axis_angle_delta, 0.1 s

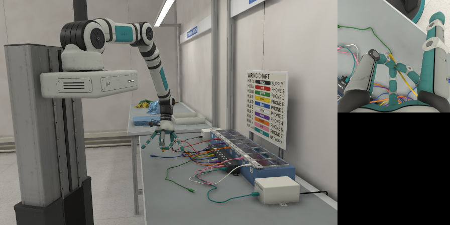R 179 492 946, 3 -37 -93, -7 92 -37, 6, tips 0 -8 130, 104 -34 137, 9 9 133, -9 8 133, -97 -32 141. Base. Camera 598 -863 1366, -27 95 -16, 96 27 -3

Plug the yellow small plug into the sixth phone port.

position: 0.0 0.0 0.0; gripper: 0.0; thumb: 0.0 -0.1 0.0; index: 0.0 0.0 0.0; middle: -0.4 -0.2 -0.2; ring: 0.4 -0.2 -0.2; little: 0.0 0.0 0.0
base: 0.4 -0.9 0.0
